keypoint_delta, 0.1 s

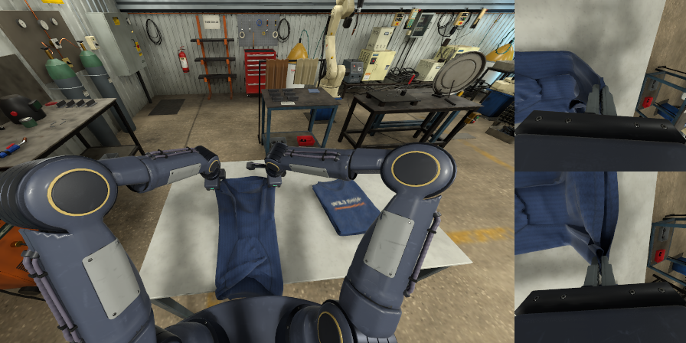R 58 527 514, -3 90 44, -5 -44 90, 4. L -167 528 501, -2 90 44, -5 -44 90, 4. Base. Camera 1608, 0 68 73, 100 0 0

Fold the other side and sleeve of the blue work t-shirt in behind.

R498500518499498504500502496 L497500518501502496501498504 B485500500
